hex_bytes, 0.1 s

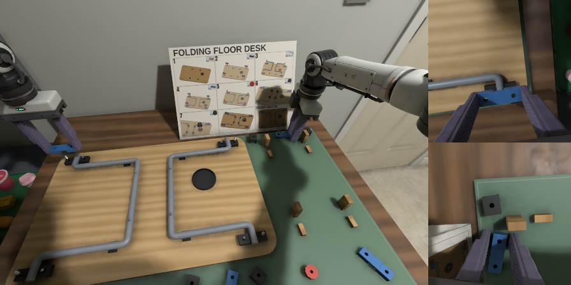R 277 512 504, 0 100 0, -6 0 -100, 31. L -425 432 374, 0 100 0, -99 0 -14, 67. Base. Camera 538, 0 74 67, 100 0 0

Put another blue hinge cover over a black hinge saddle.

800800800800800800C198008008008008008008A3800800800
